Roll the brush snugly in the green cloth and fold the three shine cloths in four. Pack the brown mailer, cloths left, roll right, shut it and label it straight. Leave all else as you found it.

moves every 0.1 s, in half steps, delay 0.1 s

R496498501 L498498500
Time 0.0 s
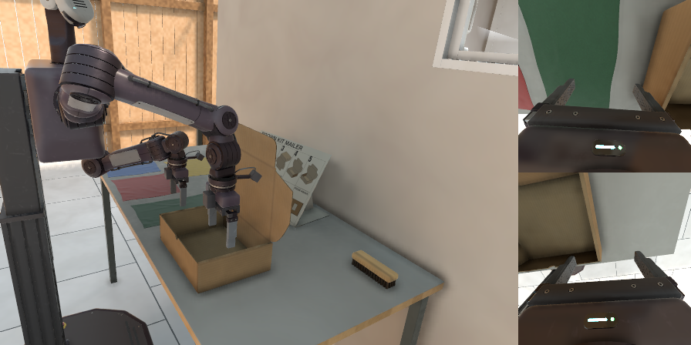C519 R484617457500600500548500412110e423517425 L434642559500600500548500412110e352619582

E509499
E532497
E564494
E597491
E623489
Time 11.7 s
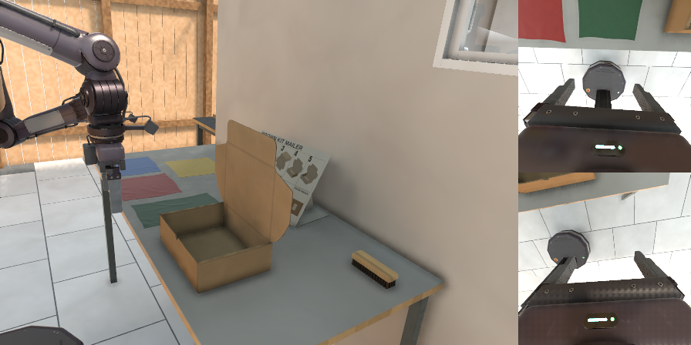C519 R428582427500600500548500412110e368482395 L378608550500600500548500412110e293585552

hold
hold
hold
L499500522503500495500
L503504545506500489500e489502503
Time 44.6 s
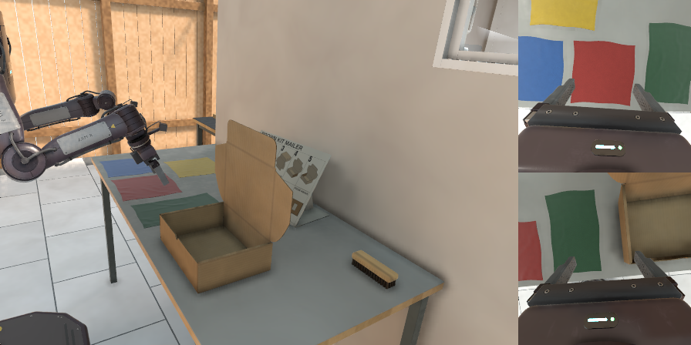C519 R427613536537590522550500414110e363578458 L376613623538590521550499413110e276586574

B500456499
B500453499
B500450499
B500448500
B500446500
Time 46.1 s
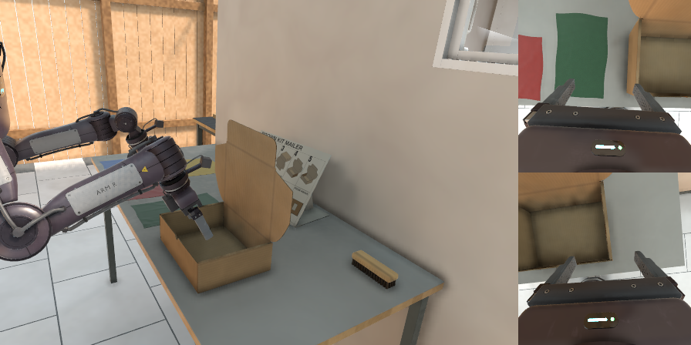C519 R474613453538590521550500413110e410578375 L424613541538590521549500413110e325586491

B500433499
B500433499
B500433499
B500433499
B500434499
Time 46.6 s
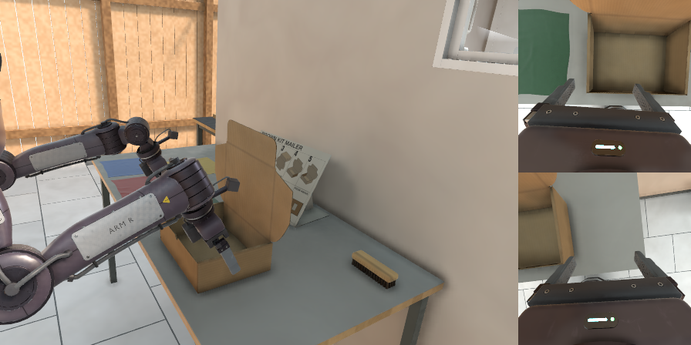C519 R492614420538590521549500413110e428578342 L443613508538590521549500413110e343586459

B500434499
B500435499
B499437499
B499438499
B500440499
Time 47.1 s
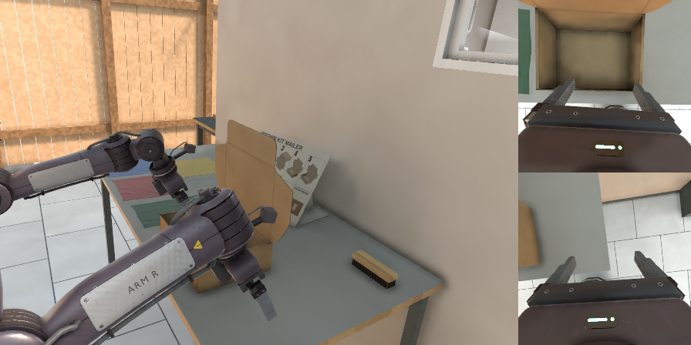C519 R510614388538590521549500413110e445578311 L461613476538590521548500412110e361586428

B500441499
B500443499
B500444499
B500447499
B500449499
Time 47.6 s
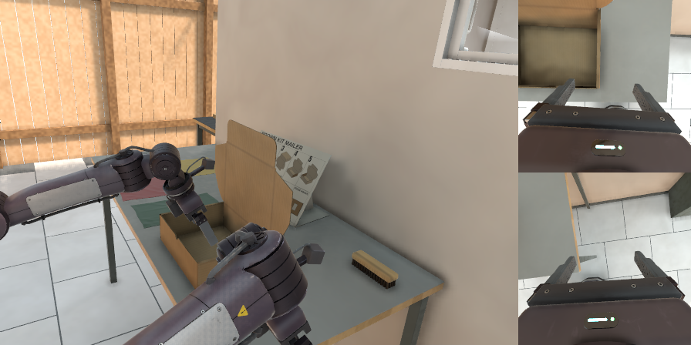C519 R525614360538590521549500413110e460578283 L477613448538590521548500412110e376586400

B500452500
B500454500
B500457499
B500460499
B500463500
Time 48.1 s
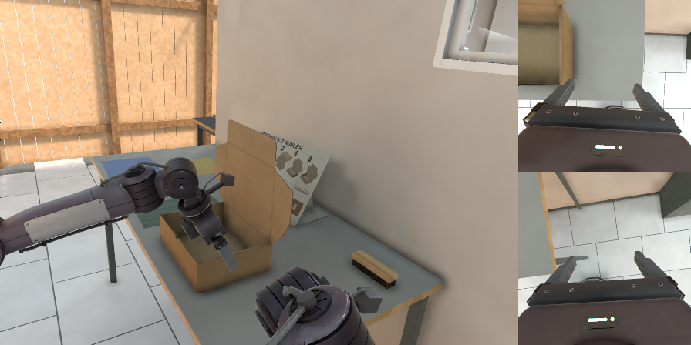C519 R538614337538590521548500412110e472578261 L490613425538590521548500412110e388586378

B500466500
B500469499
B500473499
B500476500
B500479500
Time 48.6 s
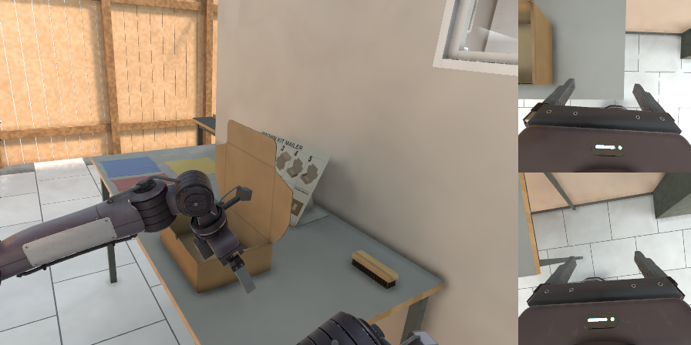C519 R546614321538590521548500412110e480578246 L498613409538590521548500412110e396586364

B500482500
B500486500
B500490500
B500493500
hold
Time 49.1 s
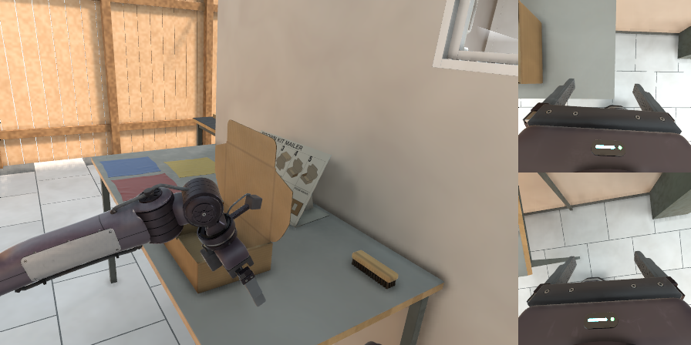C519 R550614314538590521548500412110e483578240 L502613402538590521548500412110e400586358

B504496500
B512489499
B522479500
B530469500
B537462500
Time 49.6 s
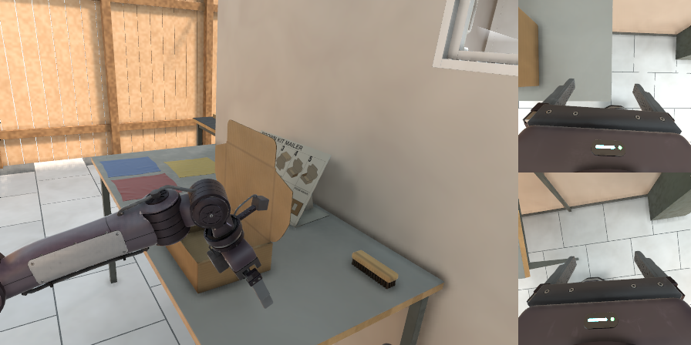C519 R557613313538590520548499412110e495578237 L510613401539590520548499412110e412586355

B541459500
B541459500
B539461500
B534466500
B527473500
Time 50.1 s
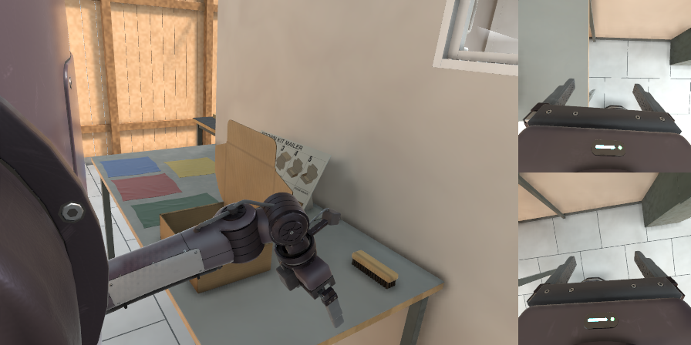C519 R589614303538590521548500412110e524578228 L542613391538590521548500412110e441586346

B518482500
B508492500
B504499500
B507501500
B515500500
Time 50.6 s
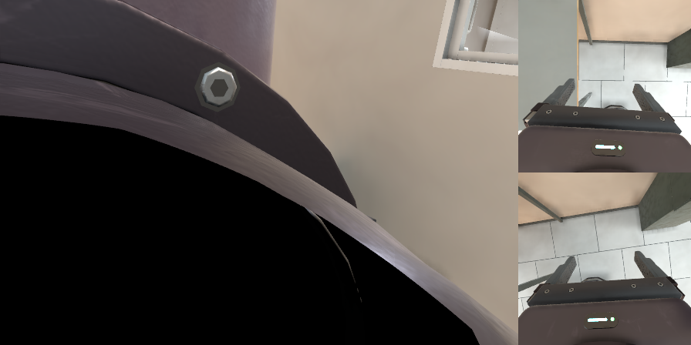C519 R598613300538590521548500412110e531578227 L550613388539590521548500412110e448586344

B522500500
B529500500
B535499500
B540499500
B544500500
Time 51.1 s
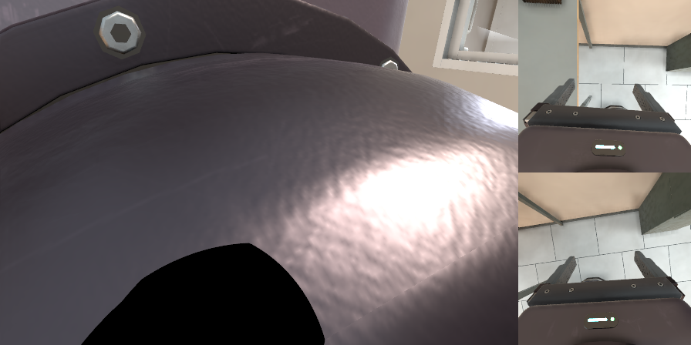C519 R612614308538590521548500412110e547578235 L564614396538590520548500412110e463586352

B546500500
B548500500
B550500500
B552500500
B551500500
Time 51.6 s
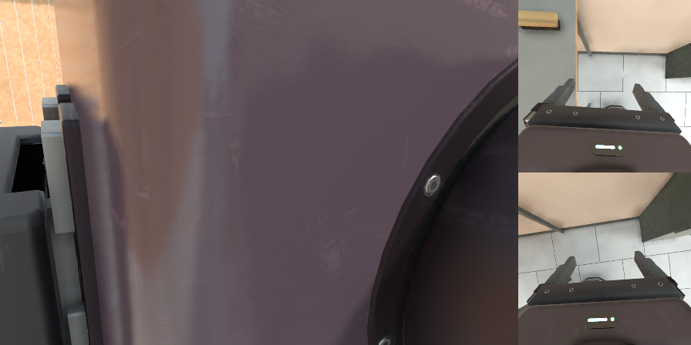C519 R635613320538590521548500412110e570578248 L587613409539590520548500412110e487586365

B550500500
B548500500
B545500501
B540500501
B535500500
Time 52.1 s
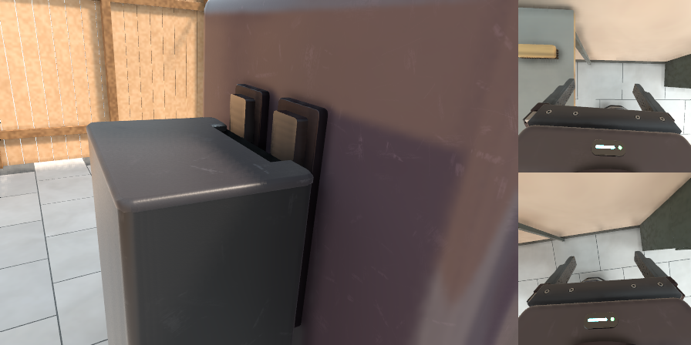C519 R658614334538590521548500412110e593578260 L610614421538590520548500412110e509586377

B530500500
B525500500
B519500500
B512500500
hold
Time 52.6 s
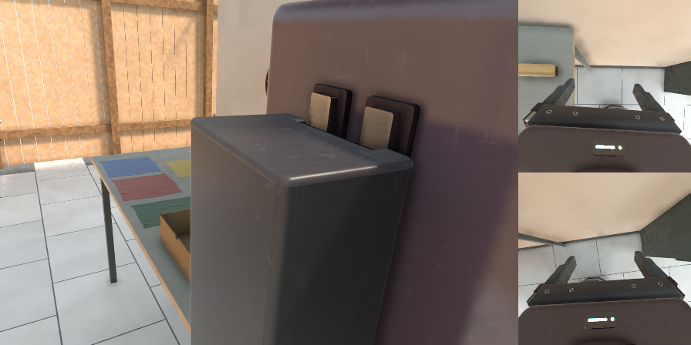C519 R671614340538590521548500412110e603578266 L623614428538590520548500412110e520586383

hold
hold
hold
hold
hold
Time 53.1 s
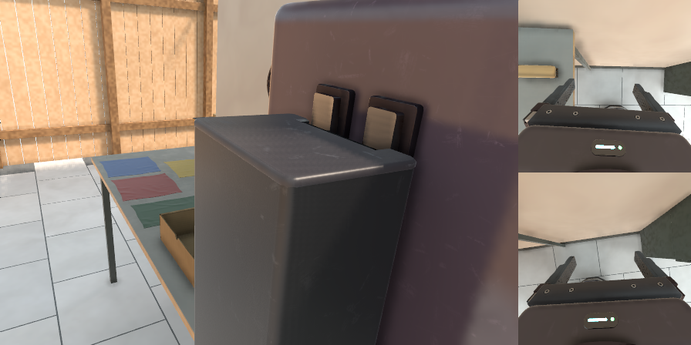C519 R670613340538590521548500412110e604578266 L622613428539590521548500412110e520586384

hold
hold
hold
hold
hold
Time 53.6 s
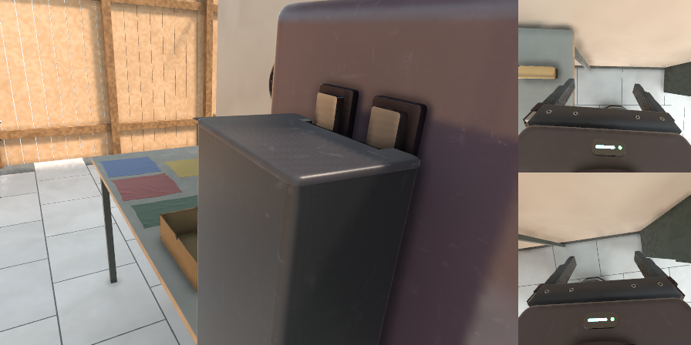C519 R671613340538590521548500412110e604578266 L623613428539590521548500412110e520586384

E510502
E529506
E555512
E582518
E608523
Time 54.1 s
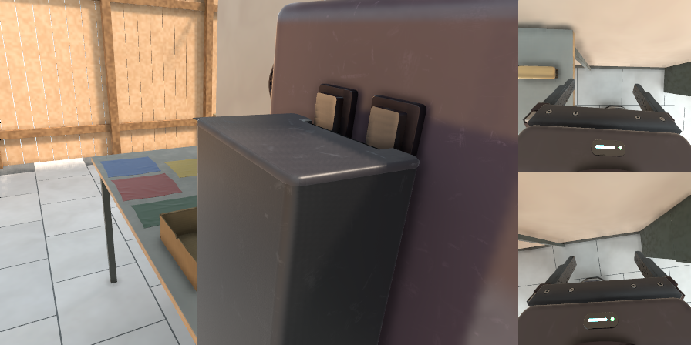C519 R671614340538590521548500412110e604578266 L623613428538590521548500412110e520586384

E630528
E649532
E662535
E669536
E671537
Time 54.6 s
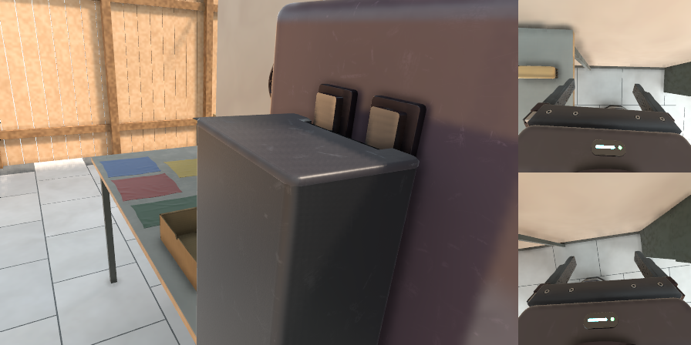C519 R671614340538590521548500412110e604578266 L623613428538590521548500412110e520586384

E667536
E658534
E643531
E623526
E598521
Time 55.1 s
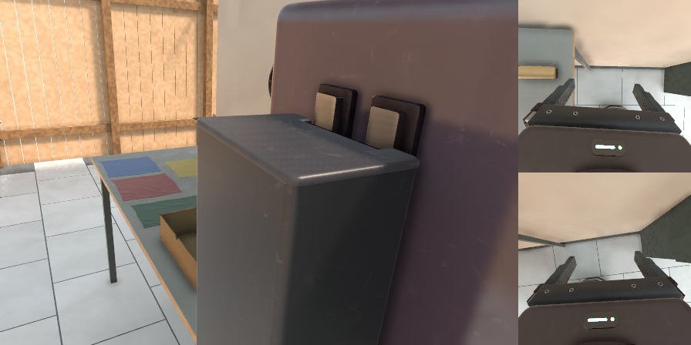C519 R671614340538590521548500412110e604578266 L623613428538590521548500412110e520586384

E571515
E542509
hold
hold
hold
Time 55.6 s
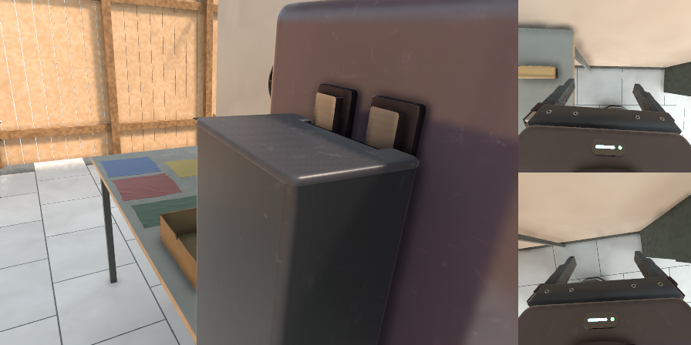C519 R671614340538590521548500412110e604578266 L623613428538590521548500412110e520586384

hold
hold
hold
L496498506501506502500
L493500514501514506497
L490500517501518506500
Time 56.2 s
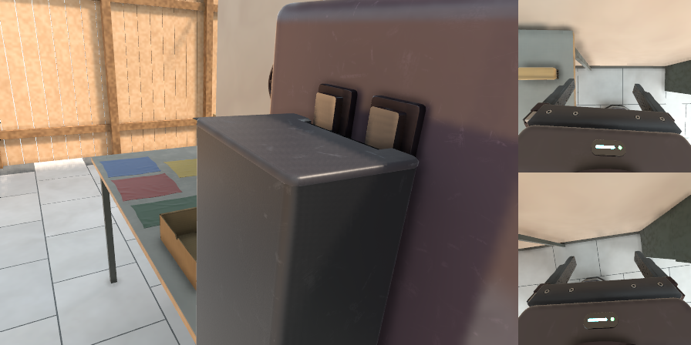C519 R671613340538590521548500412110e604578266 L622613430538591519543501410110e523586382

L491500519501518506495
L489500520501518508500
L488502523501520508500
L488502527501522508500
L486502528500524511496
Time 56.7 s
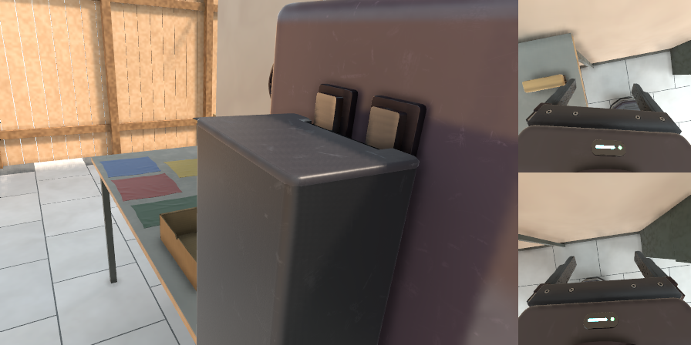C519 R671613340538590521548500412110e604578266 L620614436534593513525504403105e531585378

L486504528500524511500
L485504531502524510500
L483504532502526510500
L482506534500528511496
L483508536501528513500
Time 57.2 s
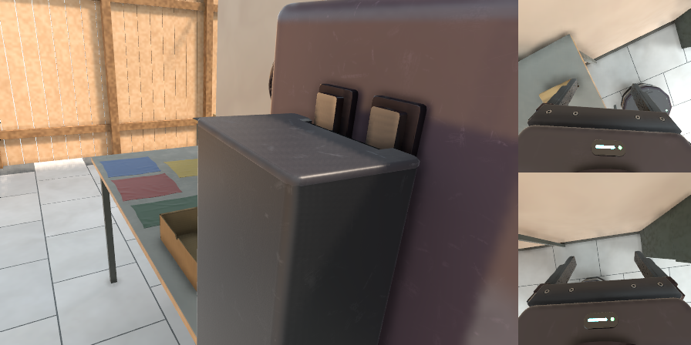C519 R671613340538590521548500412110e604578266 L616616445527596506499506400097e541583381

L481508537503528512500
L480508538503528512500
L480508539500528511495
L479510540500528511500
L479512540501528513500
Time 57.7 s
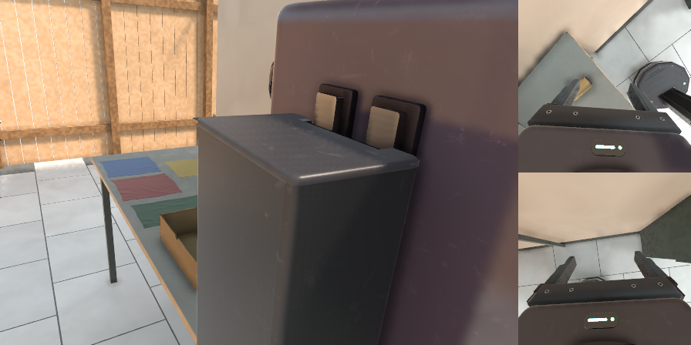C519 R671613341538590521548500412110e604578266 L611619456517599501471506404092e547580390

L479512540503528512500
L479512540502528510495
L480514539500528511500
L480514539501526513500
L480514539503526512500
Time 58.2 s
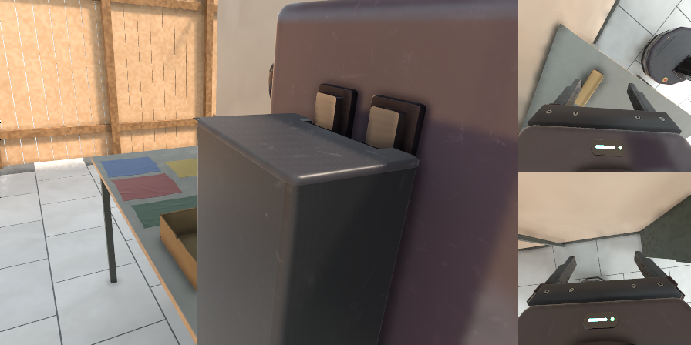C519 R671613341538590521548500412110e604578266 L607623466506600499449503414087e548577400

L482514539502526510496
L481518537502526505500
L482522534501524502497
L482532534500524500500
L484540533500522500500
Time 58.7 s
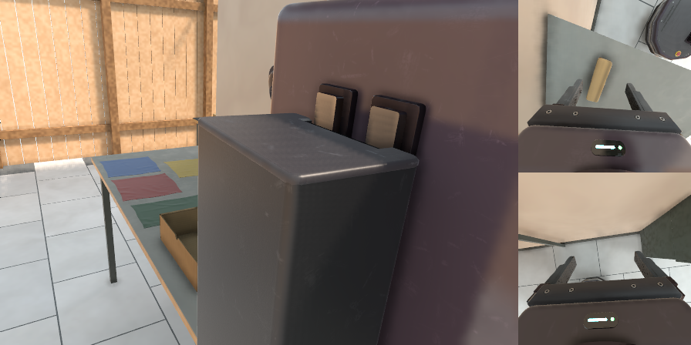C519 R671613341538590521548500412110e604578266 L602630478500600500427500431080e544572414

L485544531502522499500
L487544530502520499496
L486540528500518500500
L486534524499516498500
L492520512
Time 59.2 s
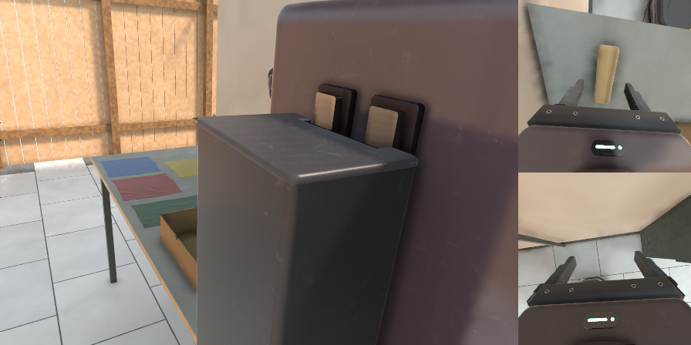C519 R671613341538590521548500412110e604578266 L598642487500600499416499446076e542566425

L496504502502502499500
hold
hold
hold
hold
L500498496
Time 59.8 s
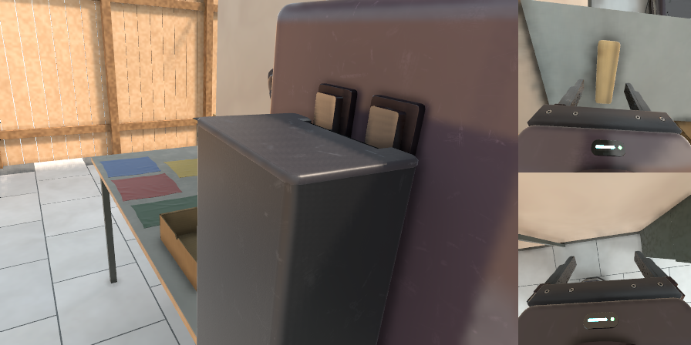C519 R671613341538590521548500412110e604578266 L598643487500600500415500447076e541566426

L501496493
hold
hold
hold
L498516496
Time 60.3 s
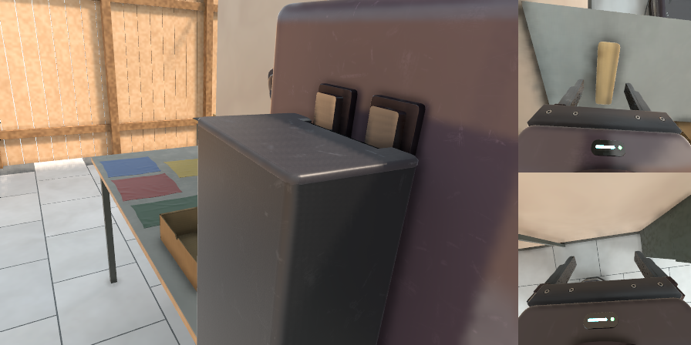C519 R671613341538590521548500412110e604578266 L598643487500600500416500447076e541566425

L498534496500500500496
L497546497
L497548497500502500494
L498546496
L498538496502500499500
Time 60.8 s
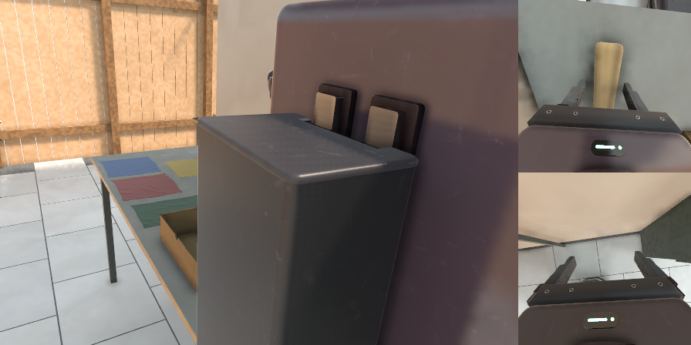C519 R671613341538590521548500412110e604578266 L598656487500600499415499447070e545562428

L498520495
hold
hold
hold
hold
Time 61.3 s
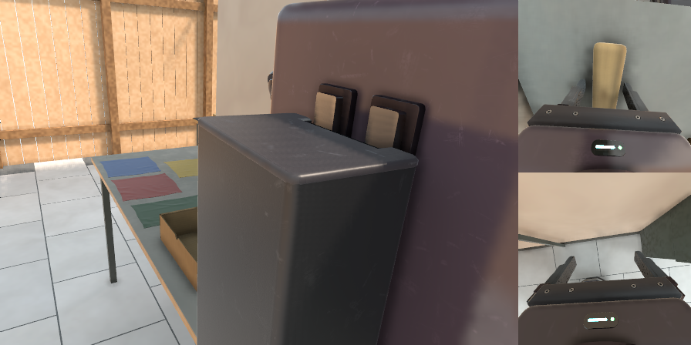C519 R671613341538590521548500412110e604578266 L598659487500600500415500447070e546561428

hold
hold
hold
hold
L496496495500500500493
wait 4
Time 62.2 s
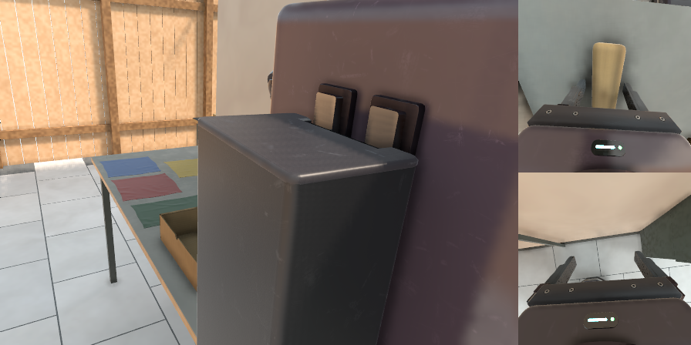C519 R671613341538590521548500412110e604578266 L598659486500600500415500447063e546561428

L498496496500500500493
hold
L498496496502500499493
hold
L498496495500500500493
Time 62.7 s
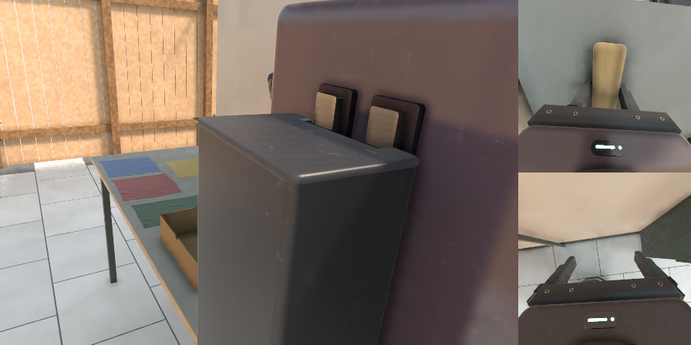C519 R671613341538590521548500412110e604578266 L598659487500600500415500447049e546562428

hold
L498496496500500500493
hold
hold
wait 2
Le505502496
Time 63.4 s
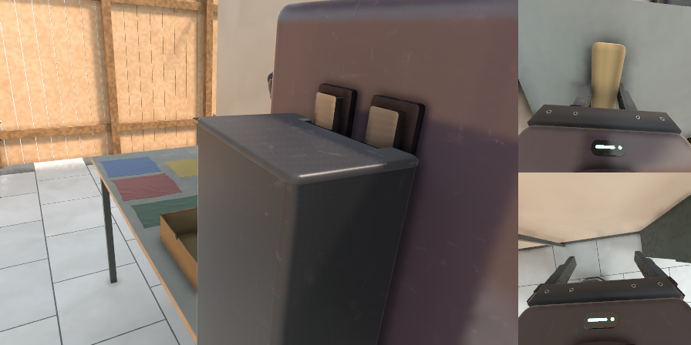C519 R671613341538590521548500412110e604578266 L598659486500600500415500447043e546561428

Le502512486
Le503516481
Le507514482
Le509510481
L498486496
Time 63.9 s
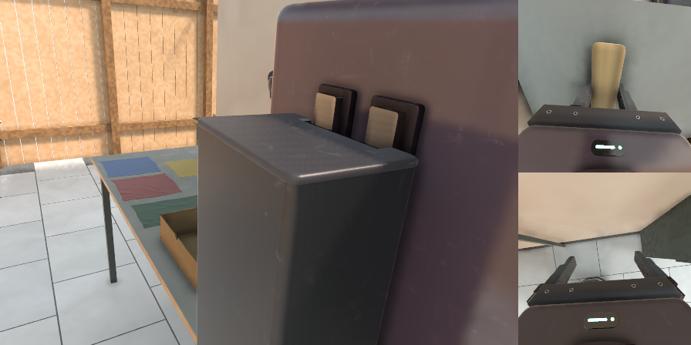C519 R671613341538590521548500412110e604578266 L598658487500600500415500447043e546566423

R496498495 L498464496e496516482
R493498494501500497500 L497446499
R492498493503500497500 L496438495
R491500491 L498436495
R491498489501500497500 L503438488
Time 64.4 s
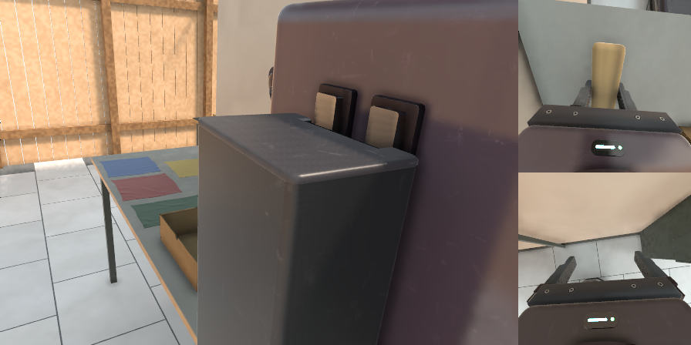C519 R669613340539589522548500412110e602578263 L598645486500600500415500447043e543571417

R487498486503500497500 L507442477
R484500483 L513442459
R480498480503500497500 L519444439
R479498477 L526446425
R476498476503500497500 L529452417
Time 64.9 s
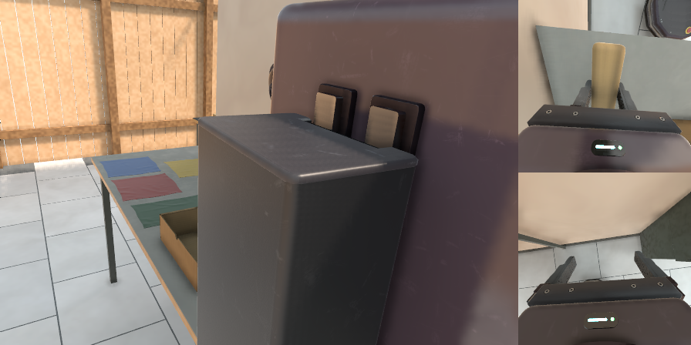C519 R665613335542588523548500412110e599577254 L602630474500600500415500447043e543577406

R477498478503500497500 L528462415
R475498478502500495500 L525470419
R477498478 L525476423500502500500
R477498478503500497500 L524480426500504500500
R478498479502500495500 L522484427498504501500
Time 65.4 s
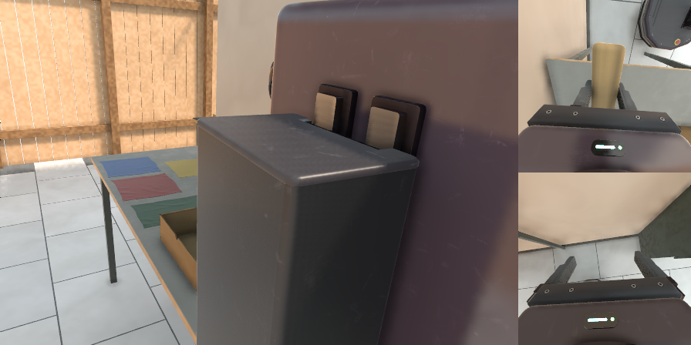C519 R659613329545586525548500412110e595572241 L610622452500600501414500448043e542581394

R478498479502500495500 L522484427498504501500
R478498481503500497500 L522488427
R478500481503500497500 L520490432500502500500
R479498483e504466465 L518492437
R482498484501500497500e507468471 L516494442500502500500e492504488
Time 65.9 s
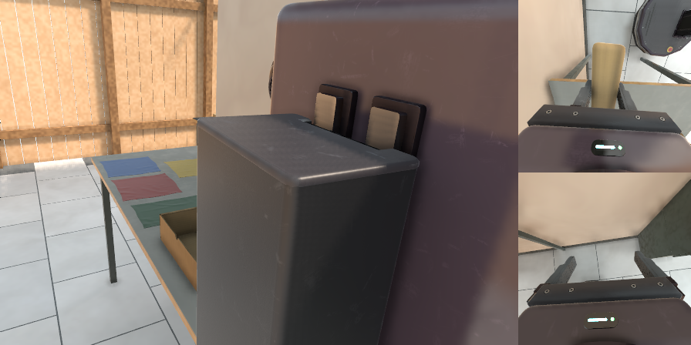C519 R653613324548584527548500412110e594562229 L616619433500600501413500450043e541582386

R485498487501500497500e502472475 L515496445499504498500e494504492
R485500491501500497500e501480482 L510498458
L504498480
hold
R498498501
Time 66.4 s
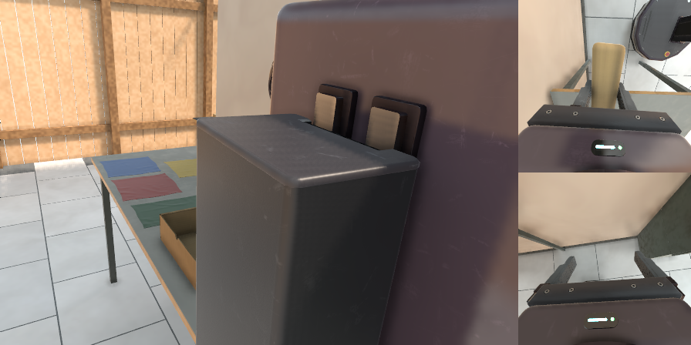C519 R651613322549583527548500412110e594557225 L619619424500600500412500452043e540583385

hold
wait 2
L496500502
L495500504
hold
hold
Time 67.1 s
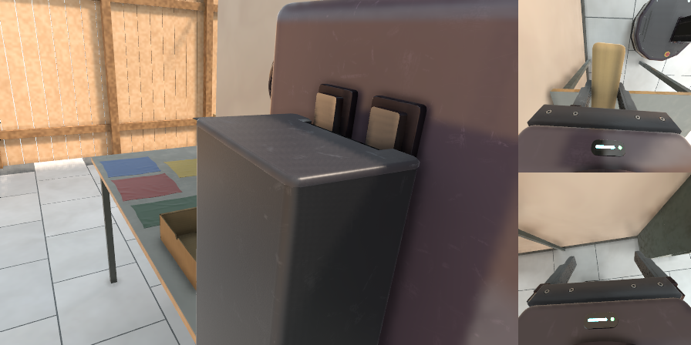C519 R651613322549583527548500412110e594557225 L619619424500600500412500452043e540583385

hold
E498501
E482507
E454517
L498500501 E428527
E418531
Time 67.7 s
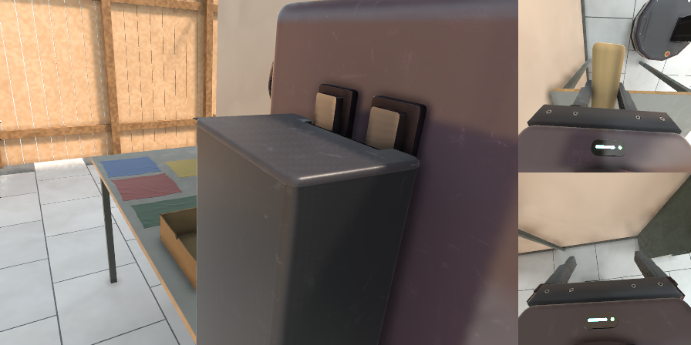C519 R651613322549583527548500412110e594557225 L619619424500600500412500452043e540583385

E431526
hold
hold
hold
hold
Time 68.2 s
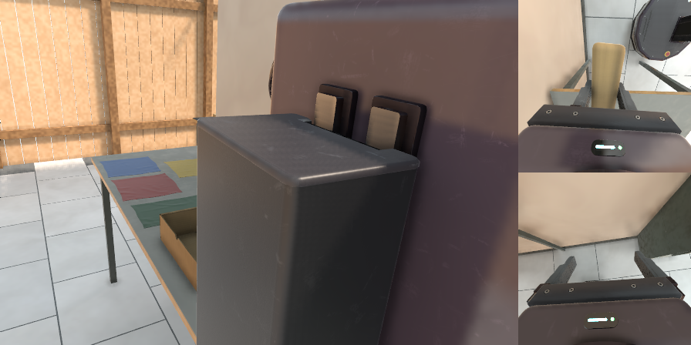C519 R651613322549583527548500412110e594557225 L619619425500600500412500452043e540583385

hold
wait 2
B498500500
B492500500
B481500500
L491494497500500500500 B469500500
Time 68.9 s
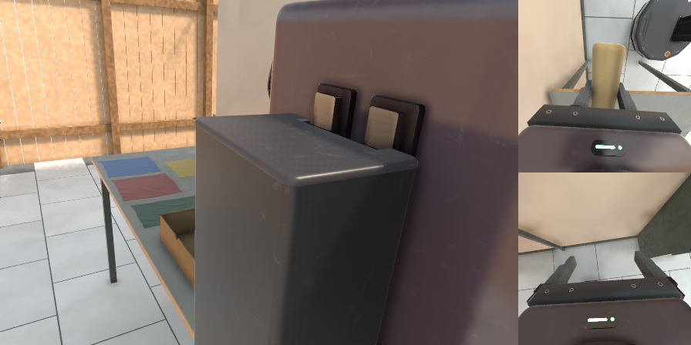C519 R650613321549583527548500412110e593557224 L617620424500600500412500452043e538583384

B458500500
L490494496 B450500500
B443500500
B439500500
B436500500
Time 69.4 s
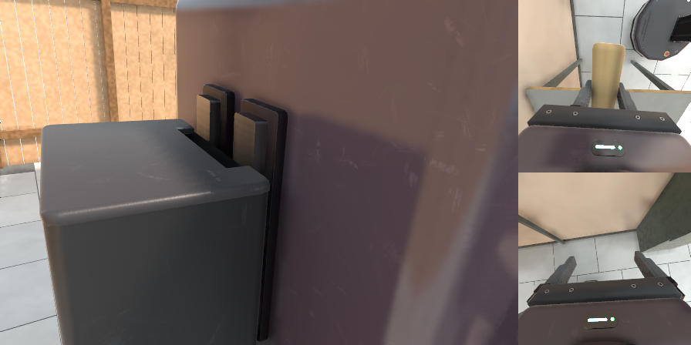C519 R623613306549583527548500412110e566557209 L590619409500600500412500452043e511583369

B436500500
B437500499
B440500499
B446500500
B453500500
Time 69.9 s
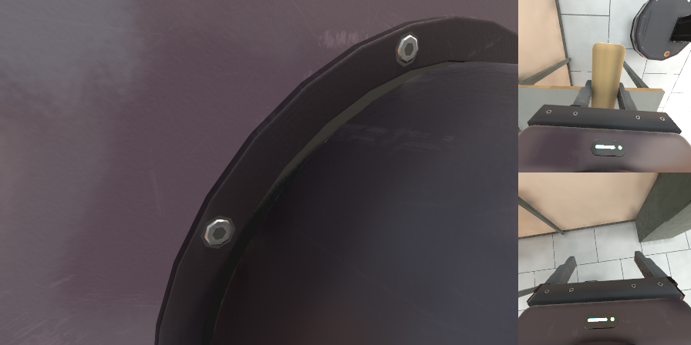C519 R593613290550583527548500412110e536557193 L561619392500600500412500452043e482583353

B462500500
B472500500
B484500500
B493501500
B493507500
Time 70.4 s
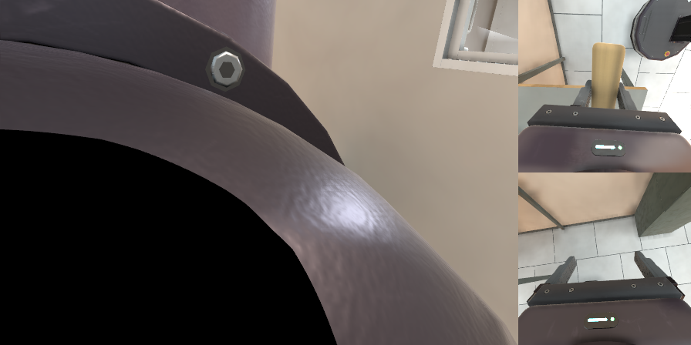C519 R581613284550583527548500412110e524558187 L549619386500600500412500452043e471583347

B484518500
B473529500
B465536500
B461539500
B463538499
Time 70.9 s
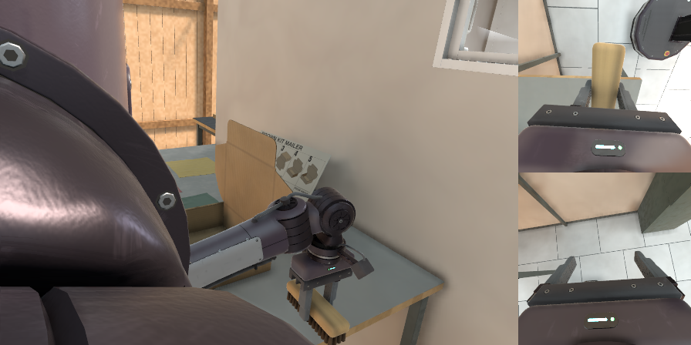C519 R560612291549583527548500412110e504557193 L528619393500600500412500452043e449583353

B470531499
B480521500
B491509500
B499503500
B502505500
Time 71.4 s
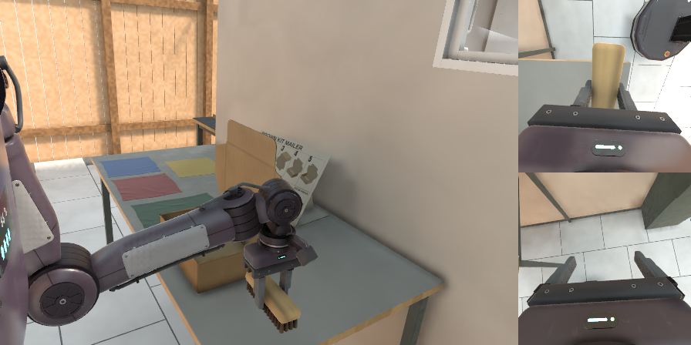C519 R548613295550583527548500412110e490557198 L515619398500600500412500452043e437583358

B501512500
B500519500
B499526500
B499531500
B500536500
